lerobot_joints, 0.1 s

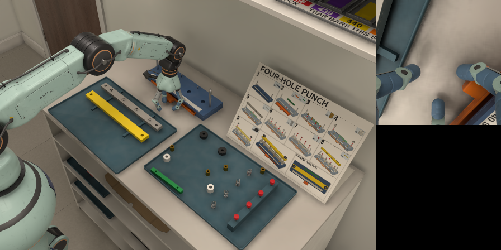R joints 0 72 45 0 68 3, 639 6 22, -17 1 -99, 98 -5 -17, 50, tips 0 -33 146, 29 17 147, -29 17 146. Torso joints 319. Base. Camera -118 -868 1125, 49 48 -73, 70 -71 0
{"j1.pos": -0.4, "j2.pos": 72.3, "j3.pos": 44.7, "j4.pos": 0.4, "j5.pos": 68.2, "j6.pos": 3.2, "grip.pos": 35, "thumb_x.pos": 0.0, "thumb_y.pos": -32.9, "thumb_z.pos": 146.3, "index_x.pos": 28.5, "index_y.pos": 16.8, "index_z.pos": 146.7, "middle_x.pos": -29.0, "middle_y.pos": 16.5, "middle_z.pos": 146.4, "t1.pos": 318.8, "forward.pos": 0.0, "left.pos": 0.0, "turn_left.pos": 0.0}

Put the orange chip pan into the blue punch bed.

{"j1.pos": -0.3, "j2.pos": 73.8, "j3.pos": 41.7, "j4.pos": 0.4, "j5.pos": 69.8, "j6.pos": 3.2, "grip.pos": 35, "thumb_x.pos": 0.0, "thumb_y.pos": -32.9, "thumb_z.pos": 146.3, "index_x.pos": 28.2, "index_y.pos": 16.9, "index_z.pos": 146.4, "middle_x.pos": -29.1, "middle_y.pos": 16.5, "middle_z.pos": 147.1, "t1.pos": 318.7, "forward.pos": 0.0, "left.pos": 0.0, "turn_left.pos": 0.0}
